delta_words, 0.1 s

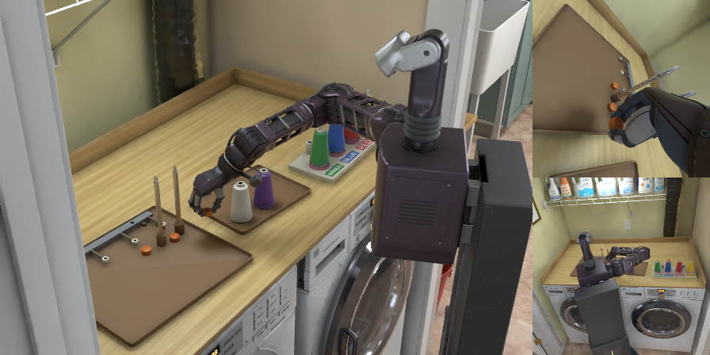R -143 973 1453, -10 98 15, -95 -5 -32, 17, tips 13 24 104, 20 53 105, 5 54 105, -8 35 47, -18 35 43. Base. Camera 1054, 0 52 85, 100 0 0

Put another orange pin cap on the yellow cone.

R right 40 up 39 away 34 cw 9 tipright 1 close 16t501514496i499494498m499492497r499501499l500500500 B500500500
